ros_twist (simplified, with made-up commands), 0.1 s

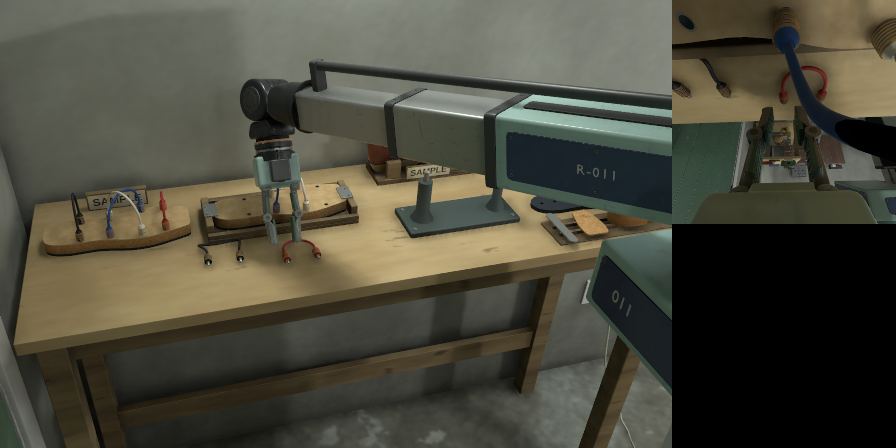R 443 -526 47, 0 51 -86, -100 1 0, 27. Camera 622 396 713, -23 -79 -57, -96 27 2

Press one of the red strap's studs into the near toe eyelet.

twist: {linear: {x: 0.000, y: 0.000, z: 0.000}, angular: {x: 0.00, y: 0.00, z: 0.00}}
gripper: {position: 0.027}
